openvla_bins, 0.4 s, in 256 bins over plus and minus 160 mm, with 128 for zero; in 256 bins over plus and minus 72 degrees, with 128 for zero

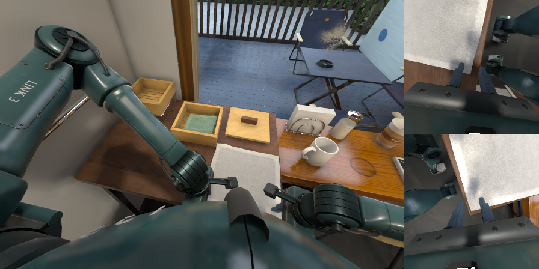R 211 238 465, -13 53 84, 29 -79 55, 34. L 10 198 500, 18 61 77, -30 78 -55, 34. Base. Head 11 49. Camera 536, 0 -66 -75

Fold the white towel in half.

130 130 130 125 127 129 79 129 128 132 128 128 128 80 128 128 128 128 128
